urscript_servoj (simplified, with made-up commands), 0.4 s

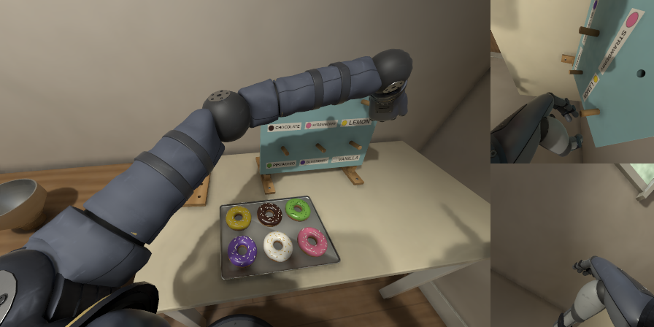R joints 49 68 -3 137 19 -102 138, 472 -430 471, 100 2 -1, 2 -100 -3, 96, tips 15 -12 123, 21 106 124, 4 106 125, -13 107 122, -28 104 102. L joints 100 -2 -81 57 61 -57 -115, 745 -124 334, 98 -21 -2, 9 33 94, 31, tips 15 -24 124, 26 -70 126, 6 -70 125, -9 -40 66, -21 -39 60. Torso joints 595. Head 24 42. Camera 127 33 533, 68 30 -67, 41 -91 0
right: servoj([0.8524, 1.1823, -0.0589, 2.3913, 0.3403, -1.7824, 2.4085])
right: rq_move(0)
right: set_thumb([0.015, -0.012, 0.123])
right: set_index([0.021, 0.106, 0.124])
right: set_middle([0.004, 0.106, 0.125])
right: set_ring([-0.013, 0.107, 0.122])
right: set_little([-0.028, 0.104, 0.102])
left: servoj([1.7416, -0.0375, -1.4214, 0.9987, 1.0705, -0.9950, -2.0053])
left: rq_move(173)
left: set_thumb([0.015, -0.024, 0.124])
left: set_index([0.026, -0.070, 0.126])
left: set_middle([0.006, -0.070, 0.125])
left: set_ring([-0.009, -0.040, 0.066])
left: set_little([-0.021, -0.039, 0.060])
set_torso([0.595])
set_head([0.4186, 0.7347])

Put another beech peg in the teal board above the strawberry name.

right: servoj([0.8726, 1.1752, -0.0794, 2.3899, 0.3342, -1.7899, 2.4064])
left: servoj([1.7617, 0.1057, -1.4224, 1.3175, 1.0483, -1.0995, -1.7672])
left: rq_move(134)
left: set_thumb([0.015, -0.016, 0.124])
left: set_index([0.024, -0.078, 0.126])
left: set_middle([0.006, -0.077, 0.125])
left: set_ring([-0.009, -0.041, 0.066])
set_head([0.4157, 0.7353])
